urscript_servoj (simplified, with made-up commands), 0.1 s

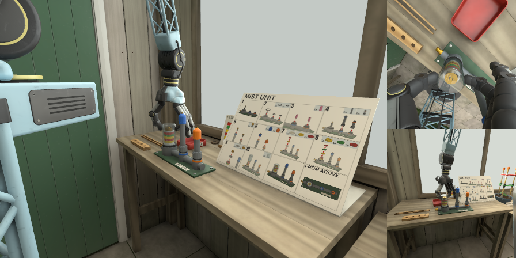R joints 23 34 9 124 -1 23 74, 565 -120 121, 0 8 -100, 2 -100 -8, 52, tips 0 -40 165, 30 95 176, 0 35 164, -30 94 176. Torso joints 544. Camera -216 -461 312, 93 28 -23, 28 -96 -1
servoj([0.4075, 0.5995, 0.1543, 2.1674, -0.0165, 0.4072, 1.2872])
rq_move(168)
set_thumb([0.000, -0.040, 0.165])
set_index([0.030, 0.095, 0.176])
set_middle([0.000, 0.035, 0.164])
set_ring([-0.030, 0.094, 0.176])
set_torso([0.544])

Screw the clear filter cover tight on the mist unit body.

servoj([0.4101, 0.6004, 0.1567, 2.1663, -0.0176, 0.4090, 1.2825])
rq_move(193)
set_thumb([0.000, -0.036, 0.164])
set_middle([0.000, 0.030, 0.163])
